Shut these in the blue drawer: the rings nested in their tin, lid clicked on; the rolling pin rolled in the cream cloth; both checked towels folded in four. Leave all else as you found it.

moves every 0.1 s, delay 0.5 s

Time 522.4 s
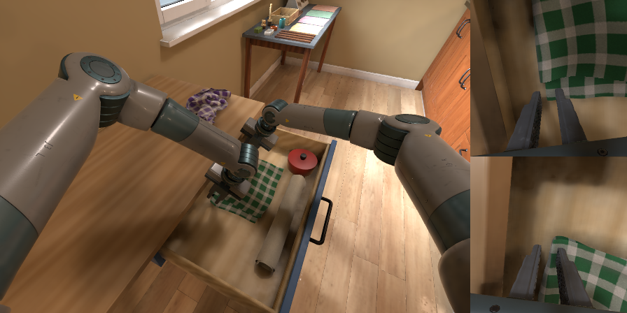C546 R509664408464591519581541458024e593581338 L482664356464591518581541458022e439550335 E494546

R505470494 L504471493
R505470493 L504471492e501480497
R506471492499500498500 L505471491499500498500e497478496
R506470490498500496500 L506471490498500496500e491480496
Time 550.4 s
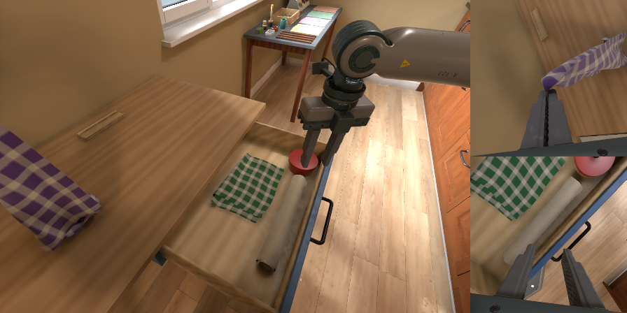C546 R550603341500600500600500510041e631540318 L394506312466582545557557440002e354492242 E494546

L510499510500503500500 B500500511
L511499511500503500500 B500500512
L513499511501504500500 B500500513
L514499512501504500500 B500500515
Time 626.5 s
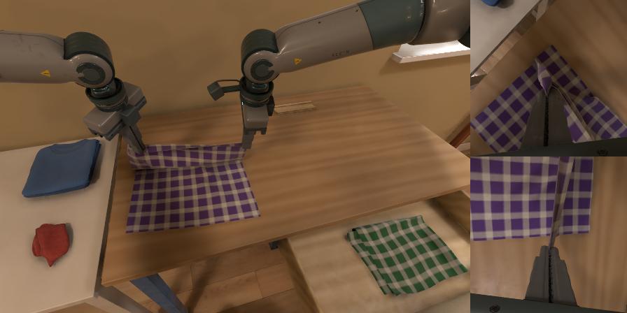C546 R509608362495598520494480598002e593517334 L436608358495598520540484590002e368524301 E494546

R504521478e499511504 L503521478e498512503
R504521478499500500500e498511504 L503521478e499511503
R505520477 L503520478
R505520477 L503519477
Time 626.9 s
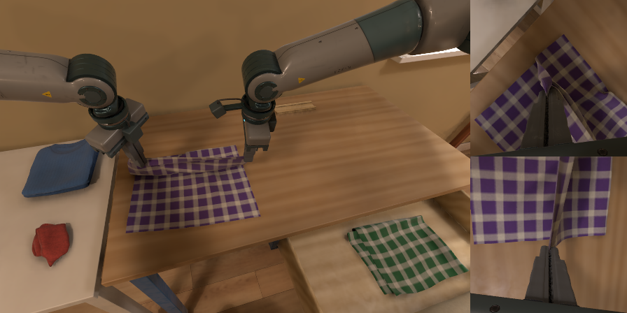C546 R510615355495598519494481598002e593520335 L437615350495598519541485590002e367526301 E494546

R504519477499500499500 L503518477499500501500
R504517478 L503517478499501501500
R504515480 L503515480
R504513482 L503514482
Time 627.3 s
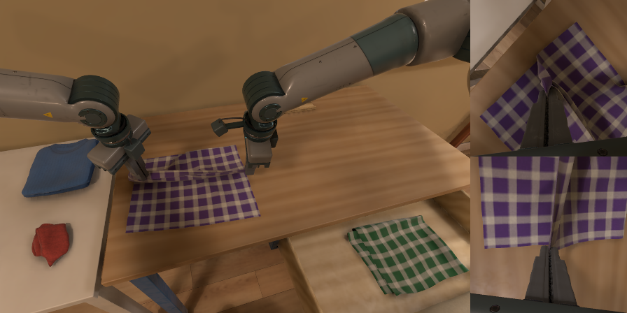C546 R511621349495598519494481598002e593522336 L438621345496598518542485590002e366529301 E494546

R504511485 L503511485499500500500
R503509487 L502508487
R503507490 L501506490
R502504493 L501504493
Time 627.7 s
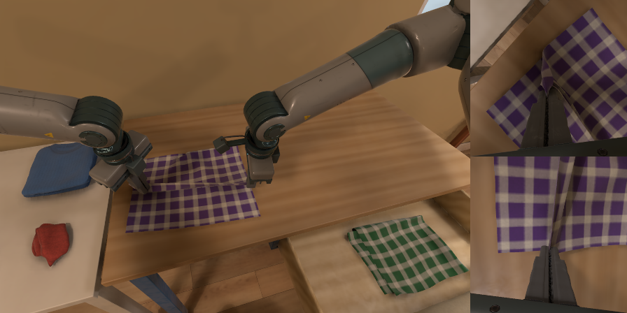C546 R512628342496598518494482598002e591526338 L439628338495598518542486589002e365533302 E494546

R502502495499500500500
hold
hold
R501500498
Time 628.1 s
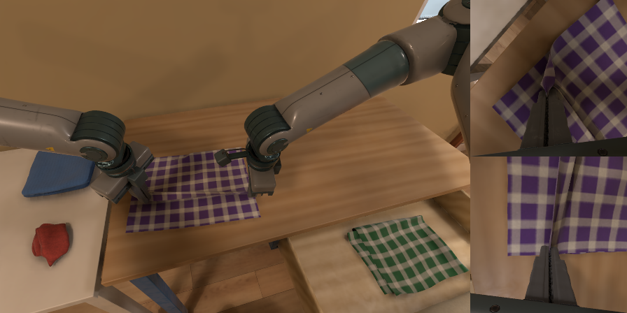C546 R513631338496598518494482598002e591529339 L439631333496598517543487589002e365535303 E494546

L500500497
hold
R501500497
R502501495 L500501496
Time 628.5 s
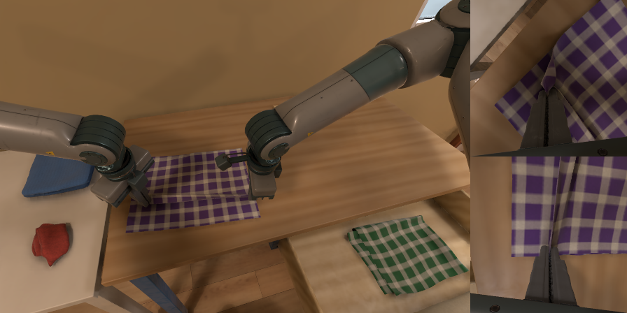C546 R513632337496598517494483598002e591529339 L439632332496598517543487589002e365535303 E494546

R502501494 L501501495499501500500
R502502493 L501502494
R502502493500500500510 L500501494498500500510
R502501493499501500506 L499501494498500500506
R501501494 L499501494498500499500
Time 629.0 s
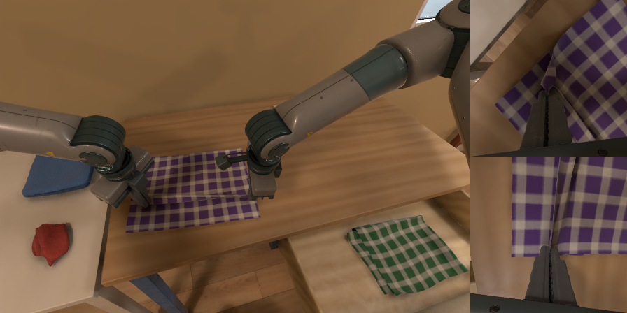C546 R513632337495598517494483598002e591529339 L439632332496598517543487589002e365536303 E494546

R501500494498500499506 L499500494498500499506e499498498
R501500494498500499512 L499500494498500499512
R501500494 L499500495498500500500
R501500494499500500506 L499500495497500500506
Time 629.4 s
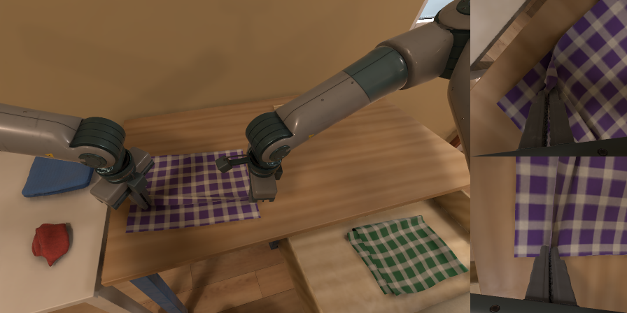C546 R513633335496598517494483598011e591530339 L439633331496599516543488589012e365536303 E494546

R501500494499500500500 L498500495
R501500494 L498500494498500499500
R501500493499500500500e498498500 L497500492
R501500493 L496500490
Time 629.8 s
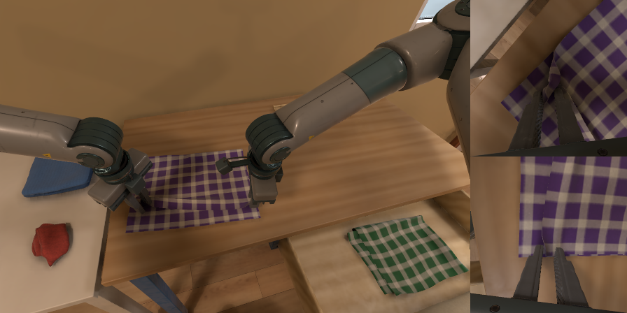C546 R513633333496599515494485599018e591530339 L439633329497599513543489590018e364536302 E494546

R502499492499500500500 L495499489499501500500
R502499492 L494499488499502500500
R502499491499500499500 L494499488498502500500
R501499491498500499500 L494499487498503500500
